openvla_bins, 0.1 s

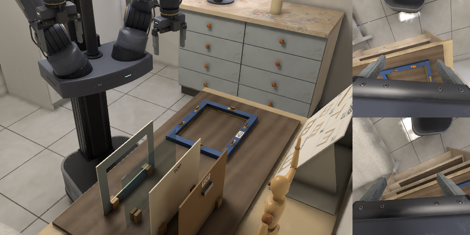R -367 -241 1164, -1 83 56, 79 -34 51, 110. L -25 -262 1350, -1 83 56, 79 -34 51, 110. Base. Camera 794, 1 -83 -56

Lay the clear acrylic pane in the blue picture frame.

128 128 128 128 128 128 255 128 128 128 128 128 128 255 136 119 130
